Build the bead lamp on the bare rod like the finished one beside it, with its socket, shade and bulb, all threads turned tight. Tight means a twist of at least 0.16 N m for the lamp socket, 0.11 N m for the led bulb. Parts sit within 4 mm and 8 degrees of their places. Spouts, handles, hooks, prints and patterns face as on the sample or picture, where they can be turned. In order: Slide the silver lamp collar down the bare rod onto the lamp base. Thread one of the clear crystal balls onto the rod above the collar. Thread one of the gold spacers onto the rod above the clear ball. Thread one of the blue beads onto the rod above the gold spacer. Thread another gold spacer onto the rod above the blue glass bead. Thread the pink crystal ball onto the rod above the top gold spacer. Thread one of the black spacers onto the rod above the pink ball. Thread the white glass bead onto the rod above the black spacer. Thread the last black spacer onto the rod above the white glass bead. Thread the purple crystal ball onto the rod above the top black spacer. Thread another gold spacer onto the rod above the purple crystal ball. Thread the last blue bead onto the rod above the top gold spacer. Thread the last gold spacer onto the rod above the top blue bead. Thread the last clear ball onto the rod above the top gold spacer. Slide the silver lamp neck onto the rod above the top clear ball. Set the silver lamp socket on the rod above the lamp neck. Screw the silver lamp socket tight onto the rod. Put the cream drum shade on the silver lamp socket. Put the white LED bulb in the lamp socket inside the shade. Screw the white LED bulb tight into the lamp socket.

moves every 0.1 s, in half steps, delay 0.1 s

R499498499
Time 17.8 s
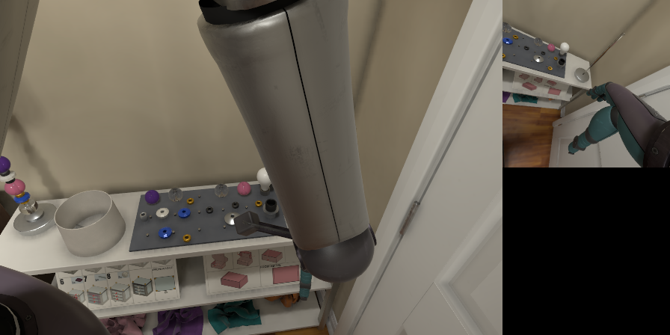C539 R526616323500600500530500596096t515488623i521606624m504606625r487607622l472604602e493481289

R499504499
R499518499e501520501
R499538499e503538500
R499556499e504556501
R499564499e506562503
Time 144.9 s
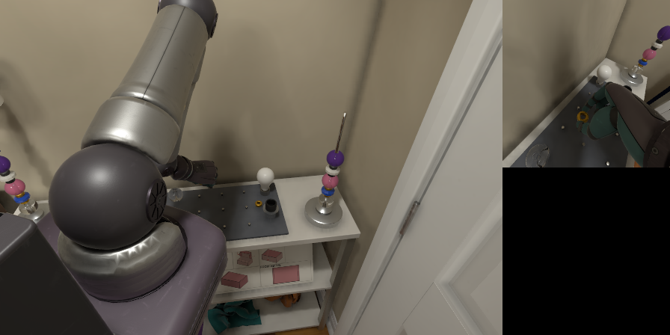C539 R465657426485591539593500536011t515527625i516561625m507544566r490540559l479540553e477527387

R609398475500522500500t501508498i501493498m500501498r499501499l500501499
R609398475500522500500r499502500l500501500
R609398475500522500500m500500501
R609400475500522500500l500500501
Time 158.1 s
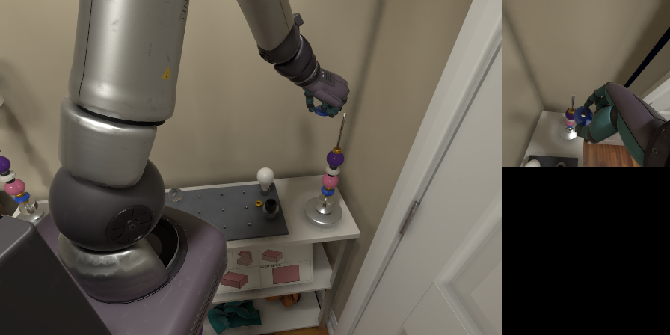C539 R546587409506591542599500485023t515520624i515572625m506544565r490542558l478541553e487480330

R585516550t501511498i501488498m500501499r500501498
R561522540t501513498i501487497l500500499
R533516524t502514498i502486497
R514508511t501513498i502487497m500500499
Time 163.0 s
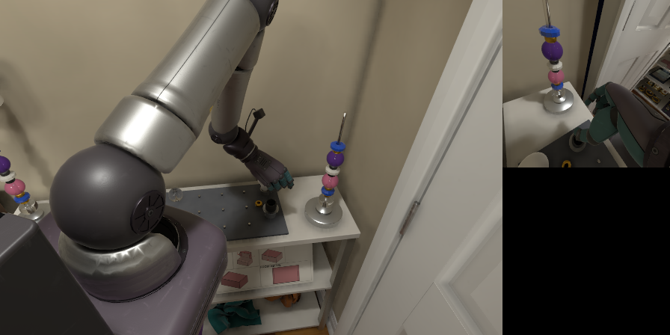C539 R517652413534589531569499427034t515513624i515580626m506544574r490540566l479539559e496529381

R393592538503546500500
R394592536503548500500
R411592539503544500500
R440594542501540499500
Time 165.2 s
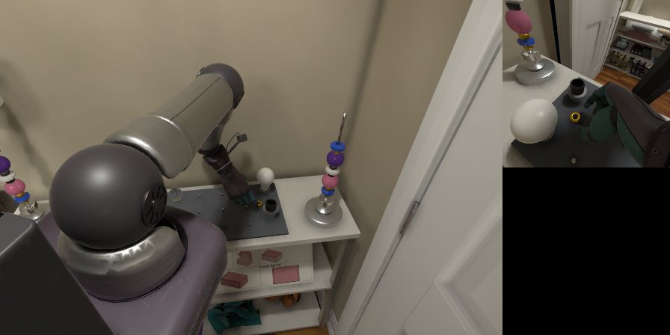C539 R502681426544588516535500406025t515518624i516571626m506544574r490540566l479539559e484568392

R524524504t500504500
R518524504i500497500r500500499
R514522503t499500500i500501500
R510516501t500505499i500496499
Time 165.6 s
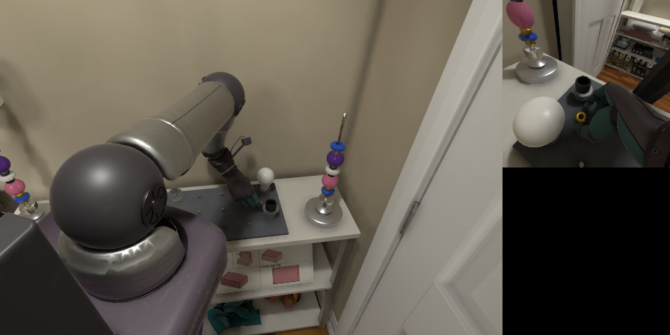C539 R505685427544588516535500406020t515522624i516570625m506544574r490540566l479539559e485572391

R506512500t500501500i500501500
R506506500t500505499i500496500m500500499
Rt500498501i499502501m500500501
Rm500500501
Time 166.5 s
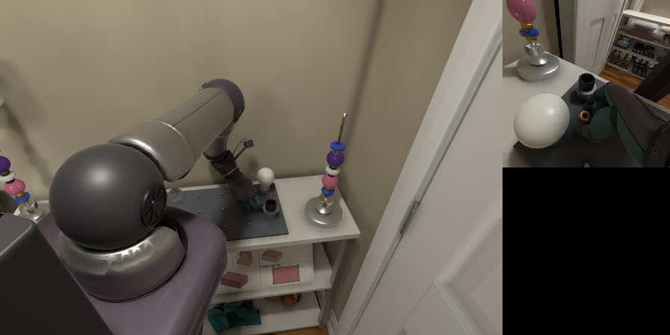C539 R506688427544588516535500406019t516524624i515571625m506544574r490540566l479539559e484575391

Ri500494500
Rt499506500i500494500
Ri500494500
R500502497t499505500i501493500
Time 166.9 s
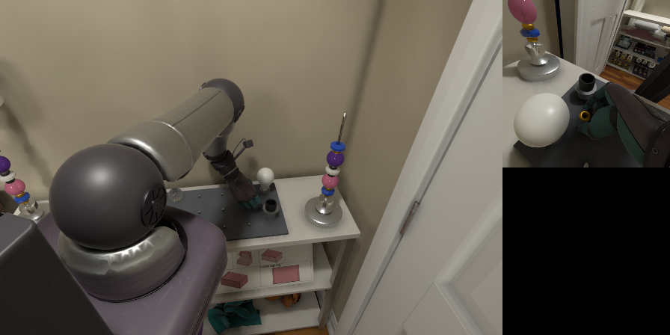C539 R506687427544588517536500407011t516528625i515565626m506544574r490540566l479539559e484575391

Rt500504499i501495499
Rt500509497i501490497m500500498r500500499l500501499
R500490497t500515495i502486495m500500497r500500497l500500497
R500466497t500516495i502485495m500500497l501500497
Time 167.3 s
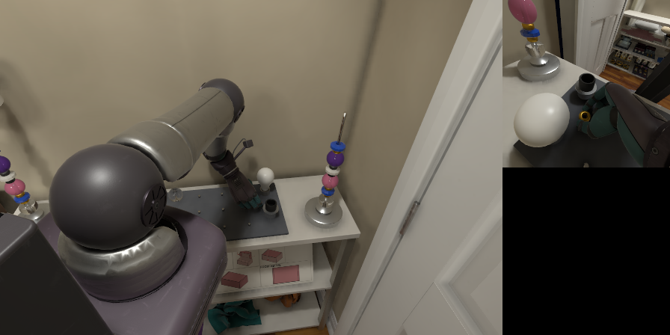C539 R506687427544588517536500407009t516530624i515562626m507544573r490540564l479539558e484575391

R500430497t501513496i502488496m500500497r500500497l501500497
R503394497t501508498i501493498m500500497r500500497
R508370494500496500500t501506498i501494498m500500497l500500498
R520358489500490500500m500500497r499500497l500501498
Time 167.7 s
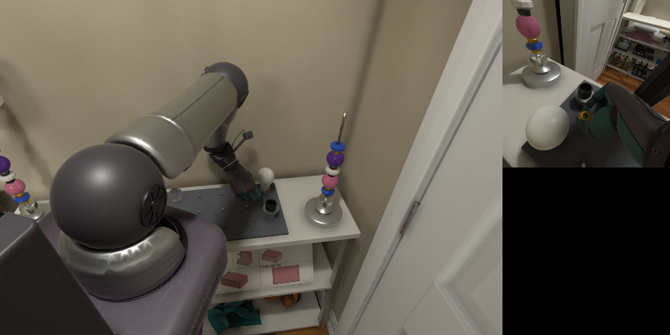C539 R506674427544588517537500407009t515530624i515563626m507544569r491540561l479539555e488562391

R534356483500480500500t501508498i501492497m500500497
R546360476500470500500t501510498i501490497m500500497r500501498l500501498
R558364470500462500500t501508498i501492498m500500497r500501498
R565366468500458500500t501507499i501494499r500501499l500501499
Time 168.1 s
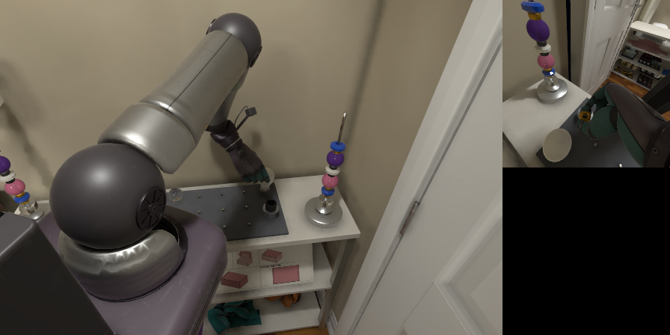C539 R512652425541588524549500413009t515530624i515563625m507544565r490541558l479541552e494538385

R568366465500456500500t501507498i501493498r500502499
R569368467500456500500i501493498
R569368464499456499500
R569368467499456499500m500500501
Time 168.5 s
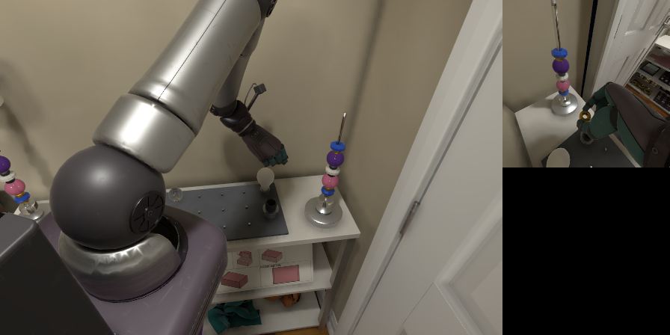C539 R523631420534588533569501428009t516530624i515563625m507544564r490542557l478541552e499515372

R568368465499456499500r499500501l500500501
R569368467500456500500
R569368467500456500500
R570366465500456500500
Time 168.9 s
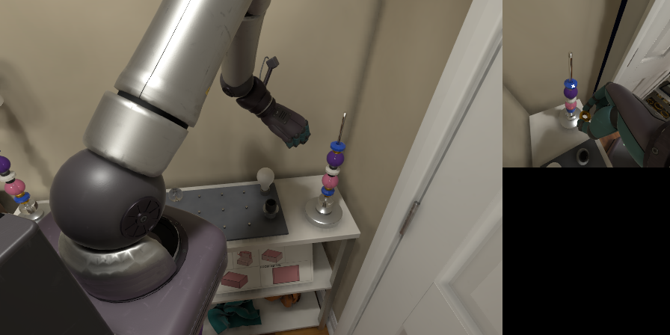C539 R532612416526588539583500444009t516530624i515563625m507544565r490542558l478541553e500501358

R575370470501454499500
R580376475501454499500
R592402492501458499500
R603442512499468499500
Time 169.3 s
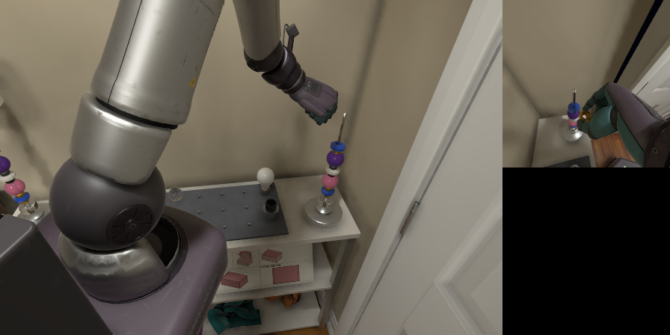C539 R546590412514588545595500469009t516530624i515563625m507544565r489542558l478541553e496485334

R599480527499478499500
R581506532
R554514525501494499500t501508499i501492498r500500499
Rt501509498i501490497m500501499l501500499
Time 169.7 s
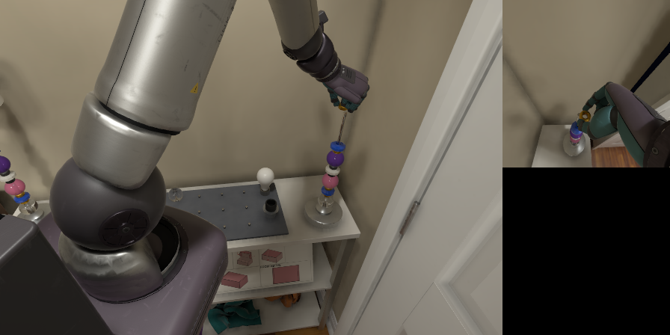C539 R559588416510589545598500478009t516530624i515563625m507544565r489542558l478541553e500487333

Rt501506499i501493499
R501500499i501493498
Rm500500501
hold
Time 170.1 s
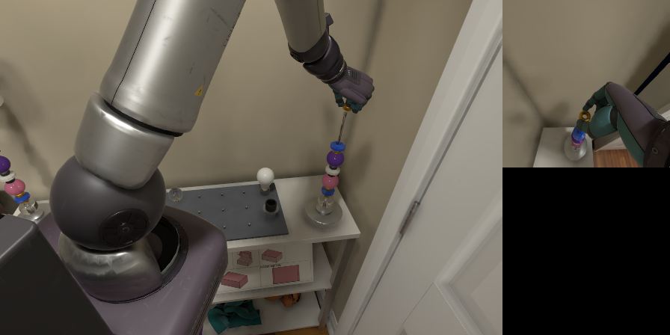C539 R561589417510588546598500479010t516529624i515563626m507545564r490542557l479541552e503488334

hold
hold
R497498497
hold
R496498499
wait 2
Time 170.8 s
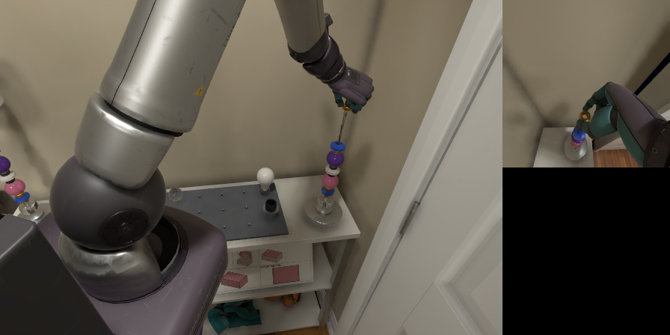C539 R561590417510588546598500479009t516529624i515563625m507545565r490542557l479541552e503488334

hold
R499510501
R499522504
R499538504
R497548500
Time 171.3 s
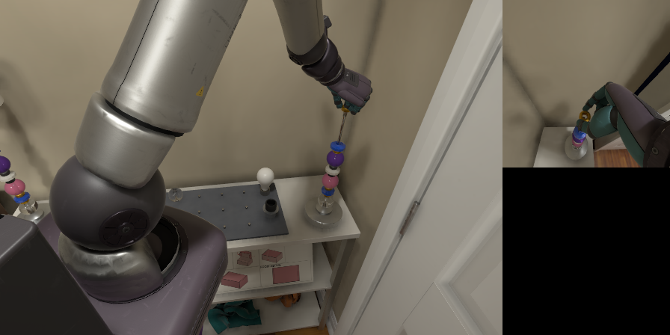C539 R561592418510588546598500479009t516529624i515563625m507545565r490542557l479541552e504490336

R497570497
R496590496
R499602496
R497600497t499508498i501492498
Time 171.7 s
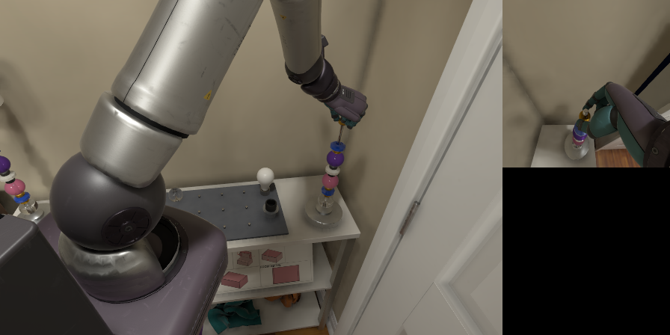C539 R560603418510588546598500479010t517529625i515563625m507545565r490542557l479541552e507493340

R499580496t499510497i501490497m500500499
R500558497t500511497i502489497m500500498r500501499l500500499
R500532497t500512497i502487497
Rt500513496i502486496
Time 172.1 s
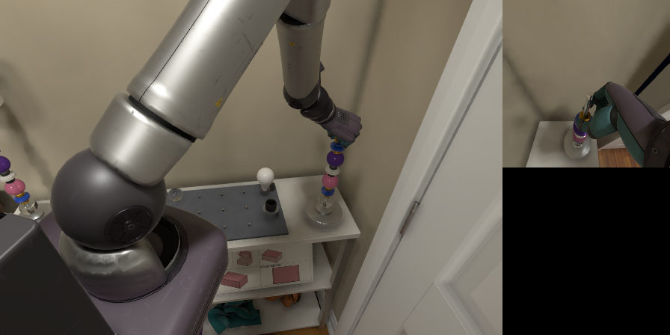C539 R560616418510588546598500479009t516530624i515563625m507545564r490543557l478541551e512501346

Rt500512497i502488496r500500499
Rt500507498i501492498
R499500496t500506498i501494498
Rm499500501r500500501l500500501
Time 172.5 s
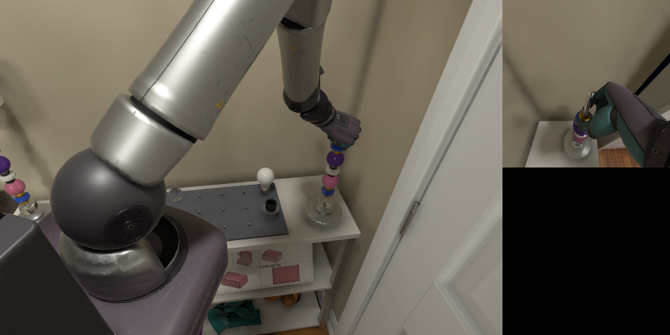C539 R560617418510588546598500479009t516530624i515563626m507545563r490543556l478541551e513502347

hold
Rt499503499i500497499m500500501
R500498497500498500500t499500500i500500501m501500499r500500499l500500499
R497496486t500498500i500502500
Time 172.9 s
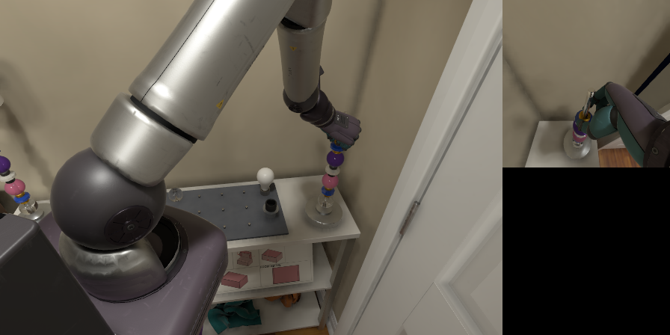C539 R560617418510588546598500479010t516529624i515564625m506545564r490543557l478541552e513502347

R493490465t500496500i500504500
R471492447500494500500t500490500i500511499m500500502r500499502l501500501
R443500441500484500500t499479500i500522499m499499506r500499504l501497503e495474462
R411518457500472500500t499483500i500517500l501498505e503488472
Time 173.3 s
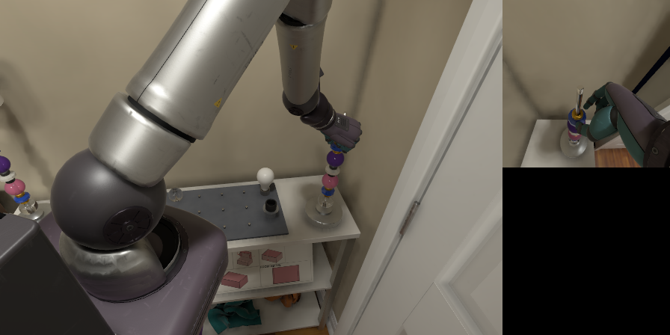C539 R557616412509588546598500482028t516518624i515577625m507544566r490542558l478540552e512499343

R390538484497464500500t499490500m499500506r500499506l500499503e514506491
R378552510497458500500m500500506l500500502e520524514
R374560522497456500500r500499505l500500502
R373560527500454500500r500500502
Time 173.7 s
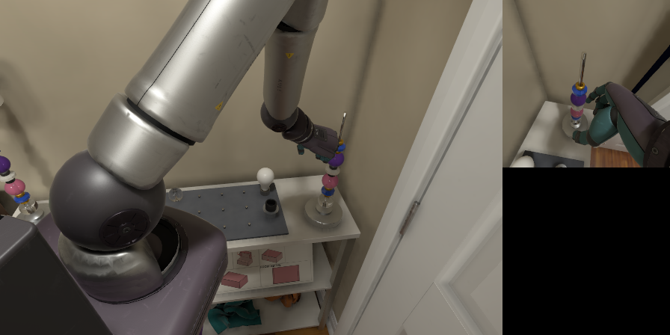C539 R541622411501589546600499500042t515507624i515586626m506544573r490541564l478539556e513499342

R370560527500454500500r500500502l501500502
R370560527500454500500
R372560528500454500500l500500502
R372562528499454499500l500500502e515566554
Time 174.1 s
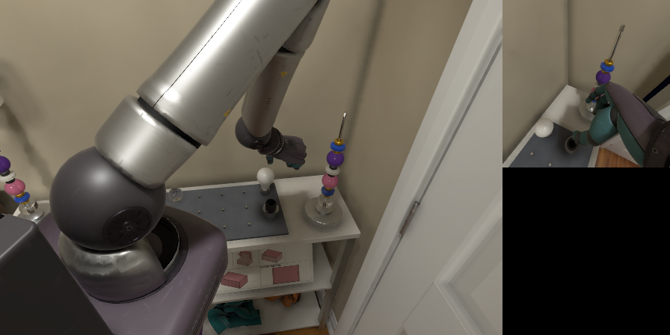C539 R518633416488589544596499528043t515507624i515586626m506544574r490540566l479539558e517509351

R373562527499454499500e509568556
R372562525499454499500e502570561
R372560528500454500500e493568564
R372560528500454500500e486570565
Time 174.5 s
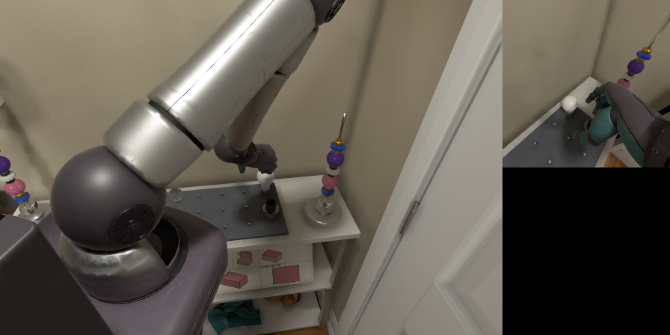C539 R497643420478590538586499551043t515507624i515586626m506544574r490540566l479539560e518520361

R373560529500456500500e481570565
R373560527499456499500
R373560527497456500500
R372560528497454500500
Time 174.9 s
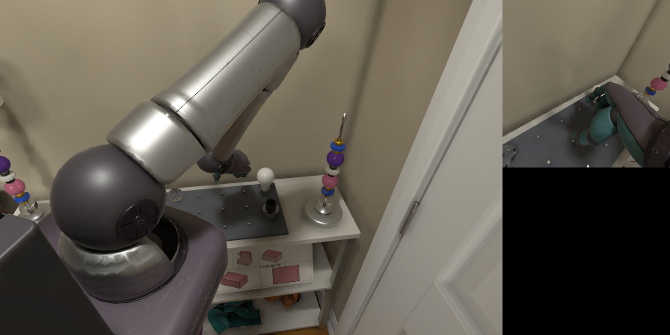C539 R479652424471590533573499568043t515507624i515586626m506544574r490540566l479539560e515528369

R372560528497454500500
R372562528500454500500
R373562527500456500500
R376560527500462500500e442570550
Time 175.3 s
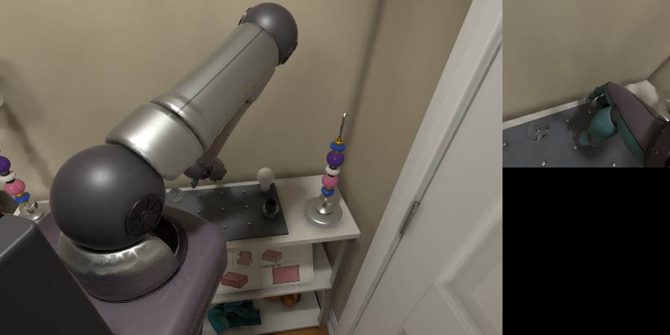C539 R458662429464590523553500585043t515507624i515586626m506544574r490540566l479539560e507538379

R380556525500470500500
R396550521500480500500
R418540515
R446526509
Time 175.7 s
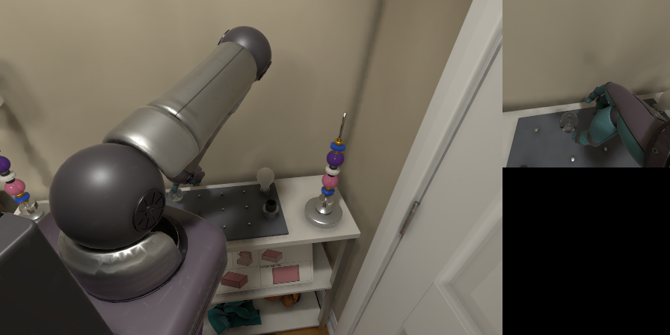C539 R440671433461591516539500592043t515507624i515586626m506544574r490540566l479539560e497549386

R470512505
hold
hold
hold
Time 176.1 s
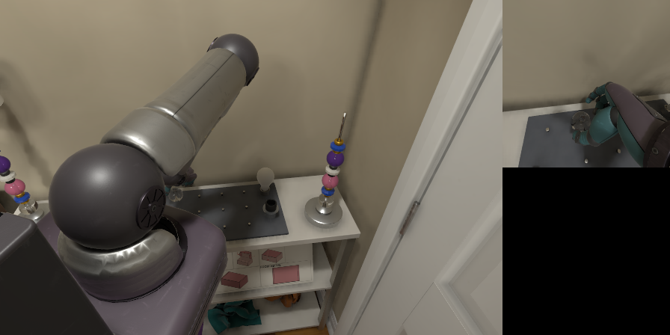C539 R434673434461591516538500593043t515507624i515586626m506544574r490540566l479539560e492553389

hold
hold
R503498497
R504498499
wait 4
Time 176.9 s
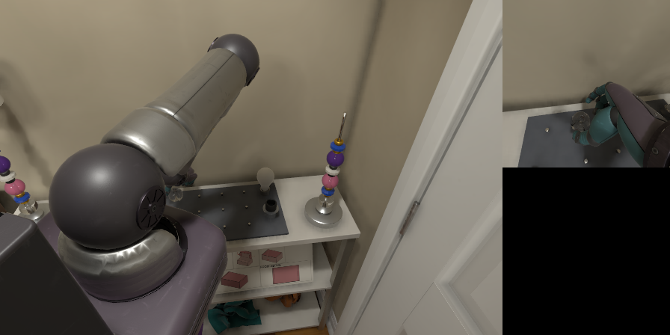C539 R435673434461591516538500593043t515507624i515586626m506544574r490540566l479539560e492553389

R501514499t500502500i500498500
R501530499t500507500i500493500m500500499r500500498l500500499
R501548499t500502500i500498500m500500501r500500499l501500500
R501554499t500508500i500493500m500500499r500500498l500500499
R501548496t500498500i500502500m500500501r500500501l500500501
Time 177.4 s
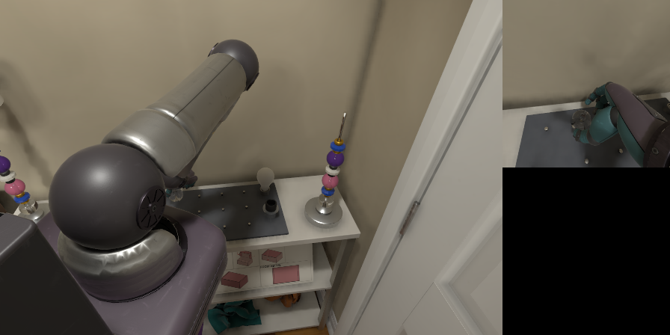C539 R435678434461591516538500593036t515512624i515582626m506544574r490540565l479539559e491559390

R503538497
R501522499
hold
R500502497
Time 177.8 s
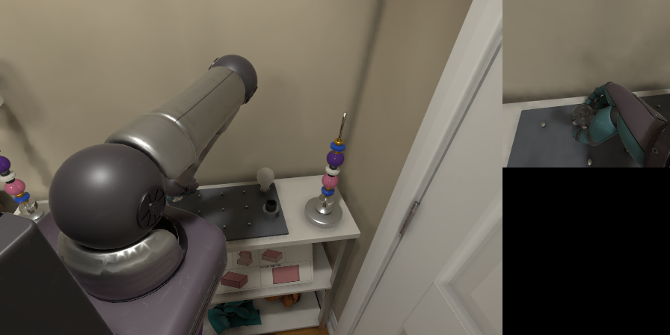C539 R435684434461591516538500593038t515510624i515583626m506544575r490540566l478539560e491563390

hold
hold
R501498499500498500500t500505500i500495500
hold
Rt500505500
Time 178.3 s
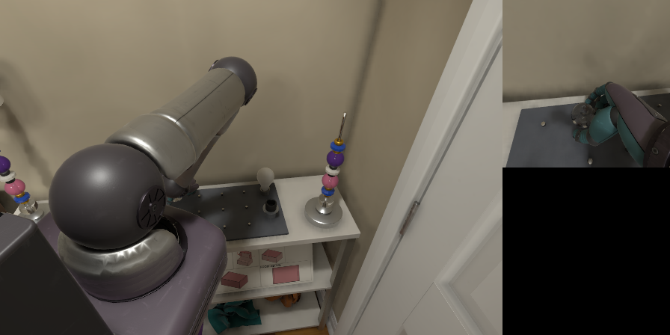C539 R435685434461591516538500593035t515512624i515581626m506544575r490540566l478539560e491563390

Rt500504500i500495500
Rt500503500i500495500
Rt500504500i500495500
Rt500502500l500500499
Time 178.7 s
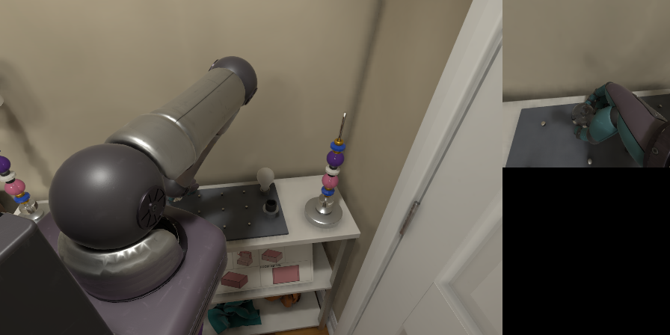C539 R435685434461591516537500593029t515516625i515576626m506544575r490540566l478539560e491563390

R501494499t500507499i500492499m500500498r500500498l500500498
R501474499t501513498i501487498m500500497r500500497l501500497
R503448497t501514497i502486497m500500497r500500497
R510410496500504500500t501516497i502484496m500500497r500500497l501501497e510420493
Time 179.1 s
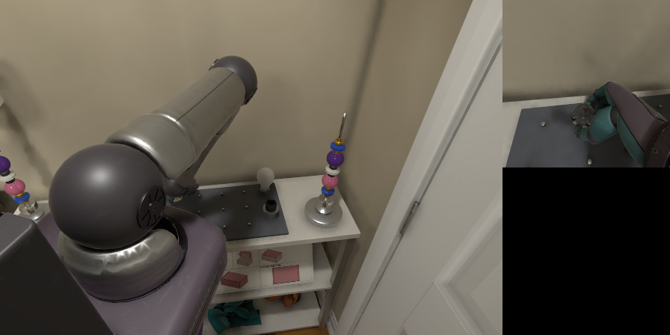C539 R435684434461591516537500593027t515517624i515575626m506544573r490540564l479539558e491563390

R523384491500508500500m500500497r500500497e515394484
R547374487500518500500i501485497m500500497r500500497l501500498e529384473
R571378480500526500500m500500497r500500497l500500498
R592390475500534500500
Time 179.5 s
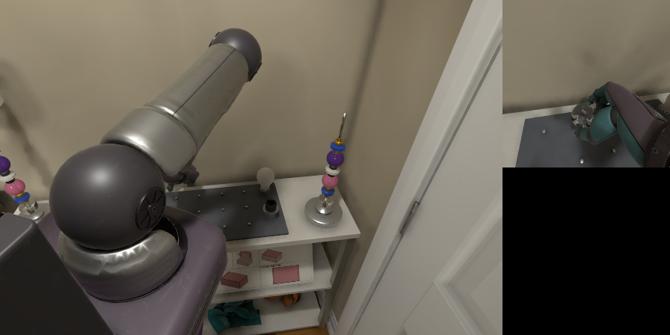C539 R438668433461591517541500591027t515517624i515574625m506544569r490540561l479540555e493548388

R606400472500538500500m500500497r500501497l500500498
R613406471500540500500
R614406469500540500500m500500497l500501498
R616406468500540500500m500501498r499501499
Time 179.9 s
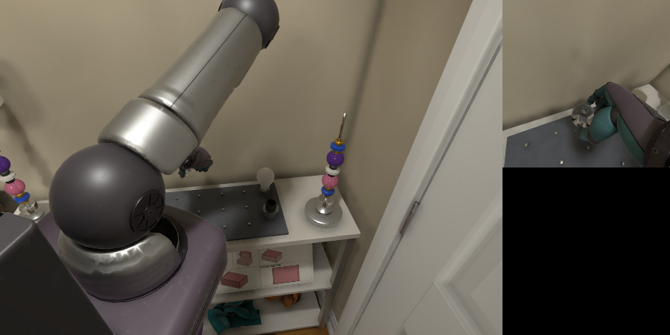C539 R453652430466591525558500582027t515517624i515574625m506544565r490541558l479540553e500531380

R614406469500540500500
R614408469500540500500e516404418
R613408471500542500500m500501499r500501499l500501499e508404415
R614408469500542500500
